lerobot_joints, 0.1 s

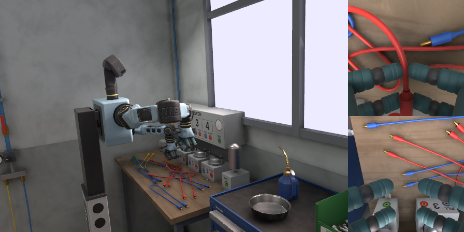R joints 122 73 -125 132 95 -81 -34, 358 -257 241, -1 0 -100, 0 100 0, 23, tips 19 -20 109, 19 20 109, -19 20 109, -19 -20 109. L joints 38 35 -57 94 50 -91 -34, 449 164 49, -2 0 -100, -15 99 0, 0, tips 19 8 108, 19 -9 108, -19 -11 105, -19 12 105. Torso joints 827. Base. Camera -264 -1465 674, 42 89 -17, 90 -43 -7
{"right_j1.pos": 122.3, "right_j2.pos": 72.8, "right_j3.pos": -124.9, "right_j4.pos": 132.2, "right_j5.pos": 94.6, "right_j6.pos": -81.2, "right_j7.pos": -33.9, "right_grip.pos": 21, "right_thumb_x.pos": 18.6, "right_thumb_y.pos": -19.9, "right_thumb_z.pos": 109.5, "right_index_x.pos": 18.6, "right_index_y.pos": 19.6, "right_index_z.pos": 109.2, "right_middle_x.pos": -18.6, "right_middle_y.pos": 19.6, "right_middle_z.pos": 109.2, "right_ring_x.pos": -18.6, "right_ring_y.pos": -19.6, "right_ring_z.pos": 109.2, "left_j1.pos": 37.7, "left_j2.pos": 34.6, "left_j3.pos": -56.8, "left_j4.pos": 94.5, "left_j5.pos": 50.2, "left_j6.pos": -91.3, "left_j7.pos": -34.2, "left_grip.pos": 0, "left_thumb_x.pos": 18.6, "left_thumb_y.pos": 7.9, "left_thumb_z.pos": 108.3, "left_index_x.pos": 18.6, "left_index_y.pos": -8.6, "left_index_z.pos": 108.2, "left_middle_x.pos": -18.6, "left_middle_y.pos": -11.0, "left_middle_z.pos": 105.4, "left_ring_x.pos": -18.6, "left_ring_y.pos": 12.2, "left_ring_z.pos": 105.3, "t1.pos": 827.5, "forward.pos": 0.0, "left.pos": 0.0, "turn_left.pos": 0.0}

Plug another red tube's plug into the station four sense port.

{"right_j1.pos": 122.3, "right_j2.pos": 72.9, "right_j3.pos": -124.9, "right_j4.pos": 132.2, "right_j5.pos": 94.6, "right_j6.pos": -81.2, "right_j7.pos": -33.9, "right_grip.pos": 21, "right_thumb_x.pos": 18.6, "right_thumb_y.pos": -20.1, "right_thumb_z.pos": 109.5, "right_index_x.pos": 18.6, "right_index_y.pos": 19.9, "right_index_z.pos": 109.4, "right_middle_x.pos": -18.6, "right_middle_y.pos": 19.9, "right_middle_z.pos": 109.4, "right_ring_x.pos": -18.6, "right_ring_y.pos": -19.9, "right_ring_z.pos": 109.4, "left_j1.pos": 40.4, "left_j2.pos": 29.8, "left_j3.pos": -59.7, "left_j4.pos": 82.8, "left_j5.pos": 49.0, "left_j6.pos": -85.4, "left_j7.pos": -46.6, "left_grip.pos": 0, "left_thumb_x.pos": 18.6, "left_thumb_y.pos": -9.8, "left_thumb_z.pos": 89.8, "left_index_x.pos": 18.6, "left_index_y.pos": 16.0, "left_index_z.pos": 79.9, "left_middle_x.pos": -18.6, "left_middle_y.pos": 9.9, "left_middle_z.pos": 84.3, "left_ring_x.pos": -18.6, "left_ring_y.pos": -8.8, "left_ring_z.pos": 84.3, "t1.pos": 827.5, "forward.pos": 0.2, "left.pos": 0.0, "turn_left.pos": 0.0}
